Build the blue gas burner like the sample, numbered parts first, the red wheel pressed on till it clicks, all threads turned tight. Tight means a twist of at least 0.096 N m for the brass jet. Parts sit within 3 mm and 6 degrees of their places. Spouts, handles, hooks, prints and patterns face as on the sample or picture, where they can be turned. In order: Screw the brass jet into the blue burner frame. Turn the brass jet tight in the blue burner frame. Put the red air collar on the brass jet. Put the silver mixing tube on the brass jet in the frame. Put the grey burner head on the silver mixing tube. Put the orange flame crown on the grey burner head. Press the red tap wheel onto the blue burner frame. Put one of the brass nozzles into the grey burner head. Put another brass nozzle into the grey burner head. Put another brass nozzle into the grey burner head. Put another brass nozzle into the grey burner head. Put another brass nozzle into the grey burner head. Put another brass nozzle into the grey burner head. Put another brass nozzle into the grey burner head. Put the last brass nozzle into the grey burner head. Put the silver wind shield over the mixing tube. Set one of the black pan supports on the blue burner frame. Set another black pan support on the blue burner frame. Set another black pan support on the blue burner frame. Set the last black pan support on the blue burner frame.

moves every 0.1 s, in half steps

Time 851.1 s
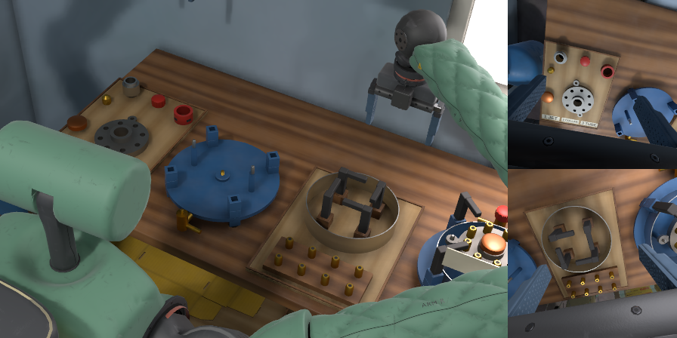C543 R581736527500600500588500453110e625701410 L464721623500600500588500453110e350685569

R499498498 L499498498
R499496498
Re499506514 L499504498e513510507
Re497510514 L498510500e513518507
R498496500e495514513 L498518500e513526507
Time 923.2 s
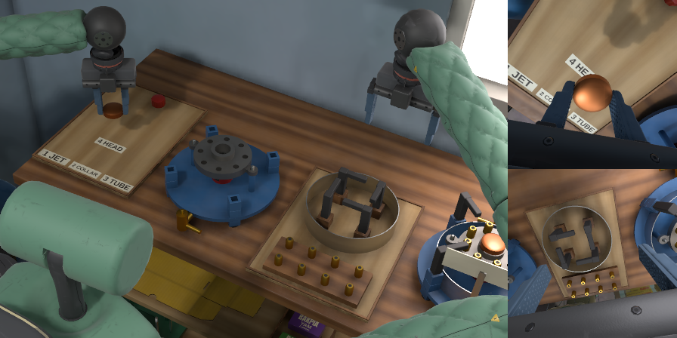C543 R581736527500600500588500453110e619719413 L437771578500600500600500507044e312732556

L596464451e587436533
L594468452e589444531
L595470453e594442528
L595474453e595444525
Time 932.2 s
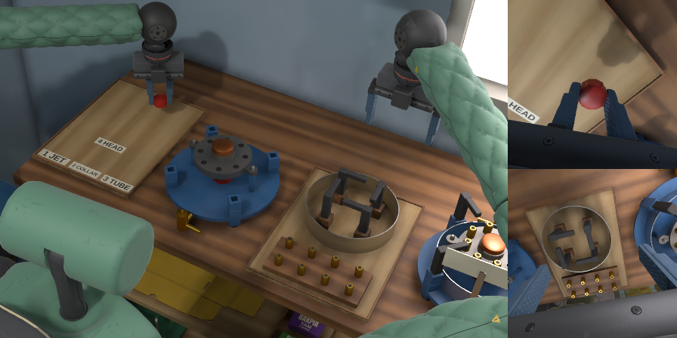C543 R581736527500600500588500453110e619719413 L459781599500600501600500507030e336726569

L521468402e514476495
L522472400e515474495
L522474398
L522476398
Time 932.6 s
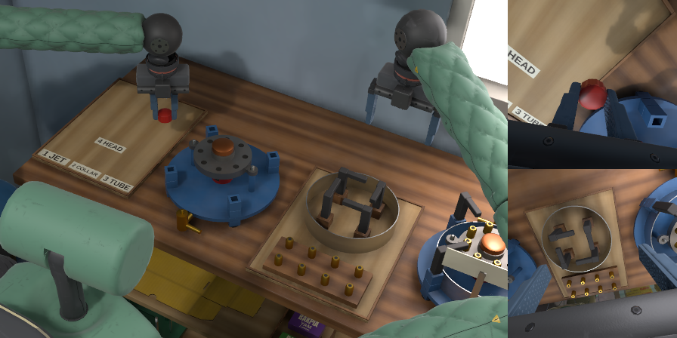C543 R581736527500600500588500453110e619719413 L464776578500600500600500507030e338720567

L522480398
L522480398e530470497
L522482398e532466495
L522486398e536466496
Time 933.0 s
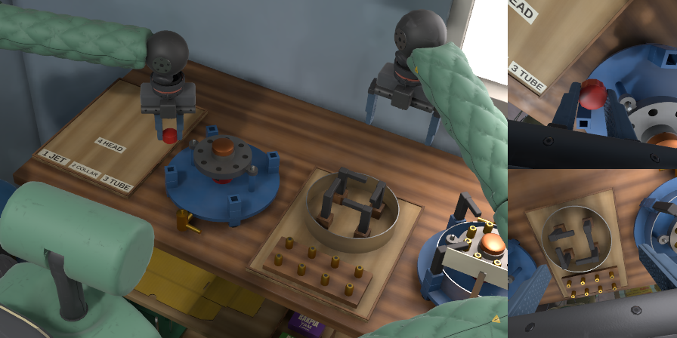C543 R581736527500600500588500453110e619719413 L469772557500600500600500507030e343713565

L522488398e540466497
L523492396e546466498
L523496396e550466497
L522502400e552468498
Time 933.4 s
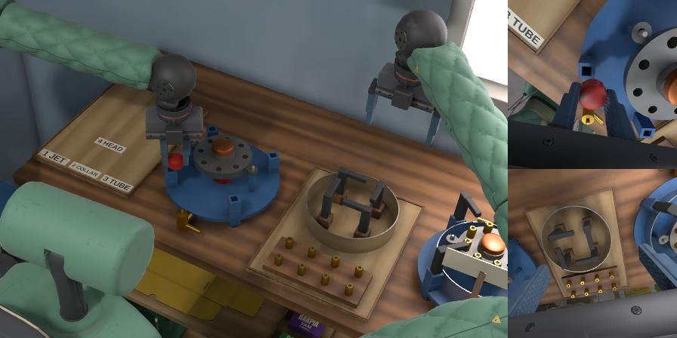C543 R582736527500600500588500453110e619719413 L473771535500600501600500507030e351704563

L519510402e556468497
L516520415e553476500
L513526435e548486505
L507528461e535498510
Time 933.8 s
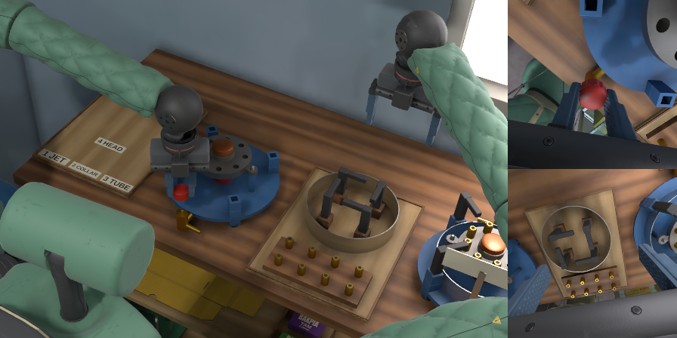C543 R582736527500600500588500453110e619719413 L477775517500600500600500507030e362698562

L502524484e520506511
hold
L496502499
hold
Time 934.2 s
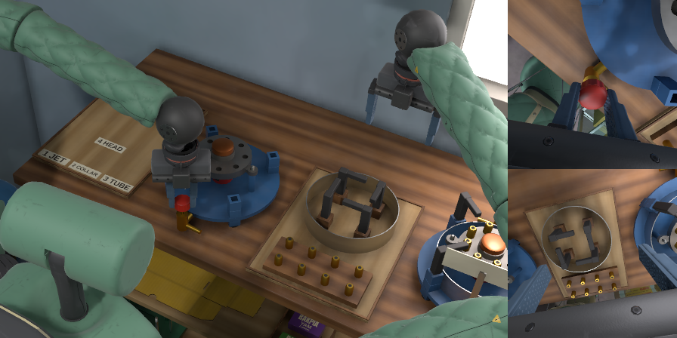C543 R581736527500600500588500453110e619719413 L478778515500600500600500507030e364698562

L498498500
hold
hold
L496500501
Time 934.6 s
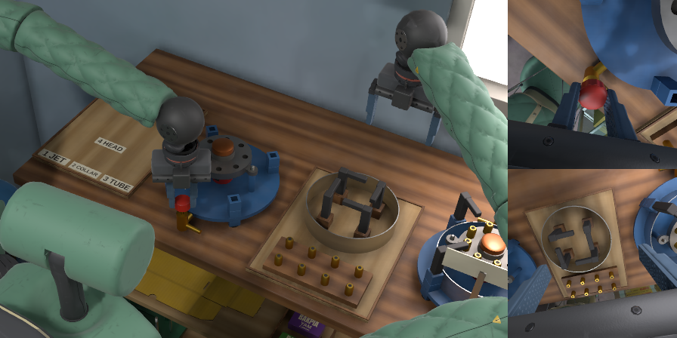C543 R582736527500600500588500453110e619719413 L478778515500600500600500507030e364698562

hold
hold
hold
L498500500
L498504500
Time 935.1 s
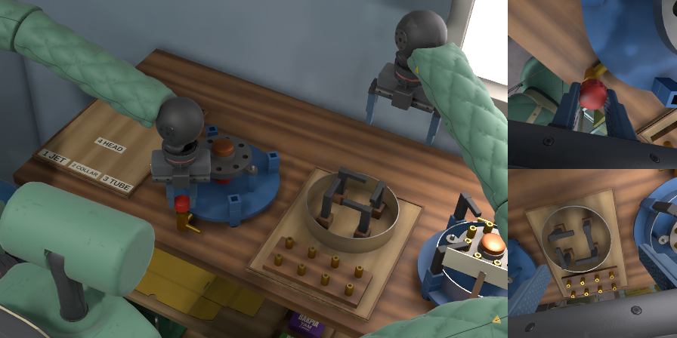C543 R582736527500600500588500453110e619719413 L478779515500600500600500507030e364698563

L496508499
L497508497
L499508498
L498508500
